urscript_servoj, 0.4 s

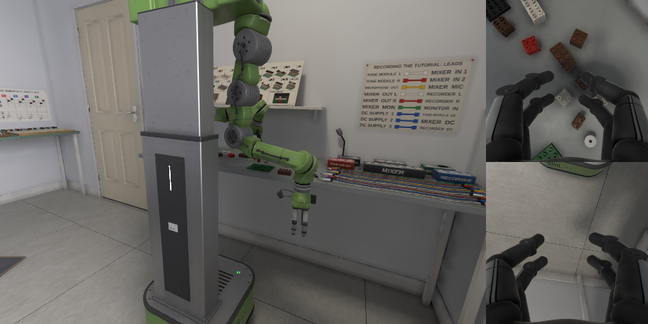R joints 101 -13 -6 102 149 100 36, 36 -435 660, 0 0 -100, 98 22 0, 60, tips 18 -38 147, 18 38 147, -18 38 147, -18 -38 147. L joints -43 -3 55 48 106 125 -48, 492 -18 876, 32 37 -87, 75 -66 -1, 36, tips 19 26 146, 18 -26 147, -18 -26 146, -18 25 146. Torso joints 731. Base. Camera -764 -577 1107, 87 42 -24, 44 -90 2
servoj([1.7602, -0.2234, -0.1066, 1.7849, 2.6036, 1.7516, 0.6228]) # right
rq_move(134) # right
set_thumb([0.018, -0.038, 0.147]) # right
set_index([0.018, 0.038, 0.147]) # right
set_middle([-0.018, 0.038, 0.147]) # right
set_ring([-0.018, -0.038, 0.147]) # right
servoj([-0.7489, -0.0526, 0.9654, 0.8427, 1.8568, 2.1812, -0.8300]) # left
rq_move(183) # left
set_thumb([0.019, 0.026, 0.146]) # left
set_index([0.018, -0.026, 0.147]) # left
set_middle([-0.018, -0.026, 0.146]) # left
set_ring([-0.018, 0.025, 0.146]) # left
set_torso([0.731])
set_base([0.000, 0.000, 0.0000])

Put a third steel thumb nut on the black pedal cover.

set_thumb([0.018, -0.039, 0.147]) # right
servoj([-0.9484, 0.1886, 0.7874, 0.6824, 1.7965, 2.1593, -0.6573]) # left
rq_move(182) # left
set_base([0.000, 0.000, 0.0001])
